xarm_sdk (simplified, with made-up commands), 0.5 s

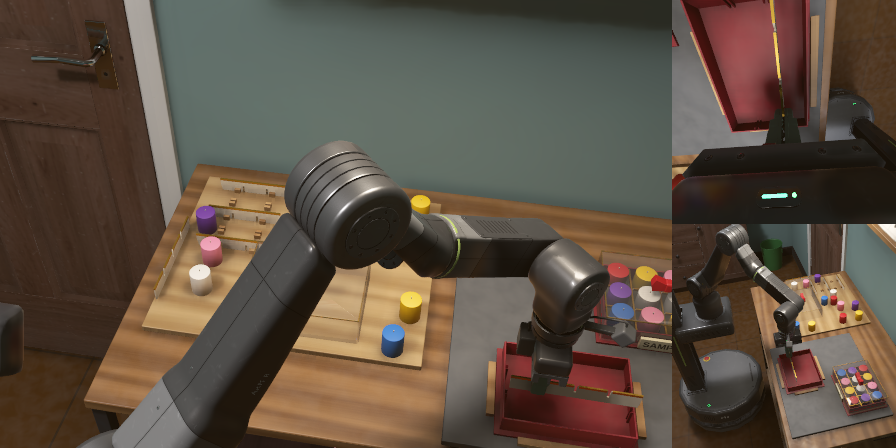R 398 -492 87, 0 0 -100, -100 1 0, 2. Base. Camera -354 -319 1066, 72 12 -68, 18 -98 1
arm.set_servo_cartesian([398.4, -492.0, 86.7, -179.9, 0.3, -90.7])
arm.set_gripper_position(14)
base.move(0.0, 0.0, 0.0)

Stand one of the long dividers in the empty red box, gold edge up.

arm.set_servo_cartesian([403.3, -491.3, 78.8, -179.8, -0.1, -90.2])
arm.set_gripper_position(3)
base.move(0.2, 0.0, 0.0)
